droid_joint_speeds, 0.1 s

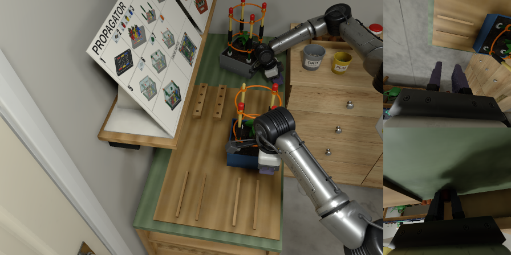R joints 92 87 -114 95 100 -95 22, 308 -570 21, -48 13 -87, -26 -97 -1, 18. L joints 107 23 -84 85 106 -104 51, 537 75 326, -2 0 -100, -26 -97 1, 24. Torso joints 251. Base. Camera 726 545 1093, 1 -63 -77, -100 7 -7

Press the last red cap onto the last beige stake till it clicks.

[0.01, 0.00, 0.01, 0.01, 0.01, -0.02, 0.01, 1.00, 0.00, 0.00, 0.00, 0.00, 0.00, 0.00, 0.00, 0.74, 0.000, 0.000, 0.000, 0.00]
